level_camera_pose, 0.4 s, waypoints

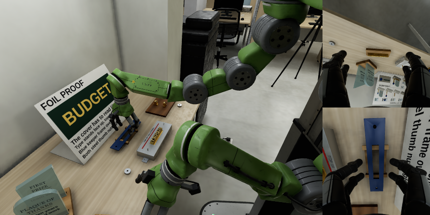R -176 607 702, 0 100 -1, -92 0 38, 59, tips 19 -37 147, 18 38 146, -18 38 147, -18 -38 147. L -52 492 263, -47 88 -1, 1 0 -100, 126, tips 18 74 147, 18 -74 147, -18 -74 147, -18 74 147. Base. Camera 1478, -1 57 82, 100 1 0
R456652426500600499408500538059t500500500i500500500m500500500r500500500 L487623316453588499501500400126t500500500i500500500m500500500r500500500 B500500500

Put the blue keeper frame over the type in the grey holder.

R456658426500600500408500538060
